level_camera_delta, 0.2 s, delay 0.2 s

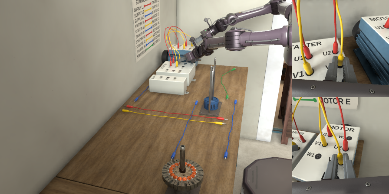R 298 502 1889, -86 51 0, 0 0 100, 11. L 193 564 1719, -67 48 57, 65 0 76, 11. Base. Camera 667, -2 43 90, 100 5 0

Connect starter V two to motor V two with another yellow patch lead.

R499498500500500497489 L500504500498500498489 B500500500
